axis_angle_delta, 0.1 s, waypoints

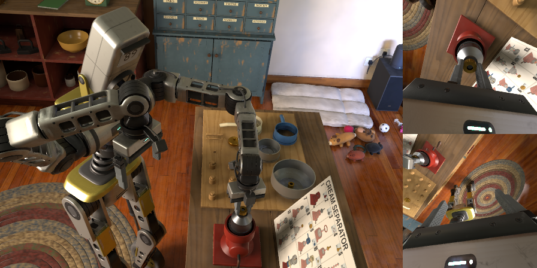R 354 -192 1330, 0 0 -100, 0 -100 0, 110. L 509 102 990, 0 0 -100, 66 75 0, 28. Base. Camera 840 -676 2036, -41 63 -66, 82 57 4

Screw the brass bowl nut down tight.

right position: 0.0 -0.1 0.0
left position: 0.0 0.0 0.0; rotation: 0.17 0.23 0.96 0.1; gripper: 3.8
base: 0.0 0.0 0.0
